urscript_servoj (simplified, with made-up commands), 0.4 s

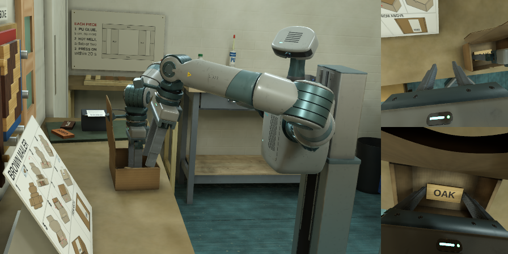R joints 108 -5 -107 69 113 -80 64, 625 137 15, 0 0 -100, 11 -99 0, 121. L joints 134 61 -119 103 110 -80 45, 594 381 153, 23 -14 -96, 10 -98 17, 50. Torso joints 559. Base. Camera 674 1583 551, -15 -96 -25, -99 14 6
right: servoj([1.8768, -0.0948, -1.8634, 1.2059, 1.9697, -1.3926, 1.1097])
right: rq_move(14)
left: servoj([2.3425, 1.0575, -2.0711, 1.8001, 1.9236, -1.4034, 0.7906])
left: rq_move(155)
set_torso([0.559])
set_base([0.000, 0.000, 0.0000])

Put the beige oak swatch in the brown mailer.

right: servoj([1.9153, -0.0949, -1.8313, 1.1817, 1.9938, -1.4441, 1.0940])
set_base([0.000, 0.000, -0.0005])
